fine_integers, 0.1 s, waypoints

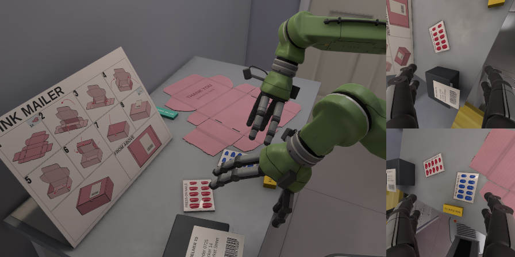R 509 -131 120, 30 38 -88, -5 -91 -41, 126, tips 18 -74 147, 18 74 147, -18 74 147, -18 -74 147. L 547 89 119, 49 -8 -87, -85 15 -50, 126, tips 18 74 147, 18 -74 147, -18 -74 147, -18 74 147. Base. Camera 620 526 612, 6 -80 -60, -100 -8 0
50895,-13145,11977,-26999,1549,-4038,12610,1844,-7392,14664,1842,7374,14670,-1842,7374,14670,-1842,-7377,14668,54665,8852,11920,-17720,21035,-5598,12610,1842,7399,14658,1842,-7403,14656,-1842,-7402,14656,-1842,7405,14655,0,0,0

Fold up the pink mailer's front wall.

50896,-13178,13280,-26927,1479,-4151,12610,1844,-7381,14669,1842,7362,14675,-1842,7362,14675,-1842,-7362,14675,54646,8888,13200,-17602,21084,-5723,12610,1842,7400,14657,1842,-7408,14653,-1843,-7408,14653,-1842,7408,14653,0,0,0
